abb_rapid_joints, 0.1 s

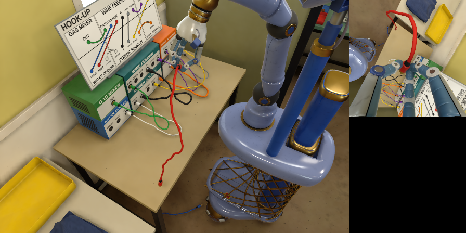R joints -13 -1 40 62 -1 95 52, 301 323 1430, 25 32 -91, 96 -1 26, 9, tips 0 -19 149, 7 6 146, -3 8 145. Torso joints 576. Base. Camera -28 849 1911, 36 -53 -76, -85 -52 -4
MoveAbsJ [-13.3,-0.5,40.1,62.0,-0.5,94.6,51.7], vmax, fine, tool0;
g_MoveTo 8.5;
Set_thumb [0.0,-19.4,149.5];
Set_index [7.0,6.3,145.9];
Set_middle [-2.7,7.5,145.4];
Set_torso [576.4];
Set_base [0.0,0.0,0.0];

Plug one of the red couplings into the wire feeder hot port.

MoveAbsJ [-18.5,8.4,43.7,52.4,-12.0,98.3,38.0], vmax, fine, tool0;
g_MoveTo 41.4;
Set_thumb [0.0,18.6,125.9];
Set_index [-26.9,-21.6,104.1];
Set_middle [28.6,-16.3,110.3];
Set_base [0.1,-0.2,0.0];
